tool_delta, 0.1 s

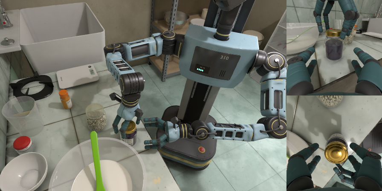R -37 626 459, -7 100 -5, 58 8 81, 74, tips 18 -45 130, 19 45 130, -19 46 131, -19 -45 131. L 46 678 463, -99 12 -2, -2 0 100, 94, tips 18 55 131, 19 -55 131, -19 -55 131, -19 55 131. Camera 731, 3 70 71, 100 -4 0

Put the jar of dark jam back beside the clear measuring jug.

R502496498516511442501t500500500i500500500m500500500r500499500 L500500500500500500501t500500500i500500500m500500500r500501500
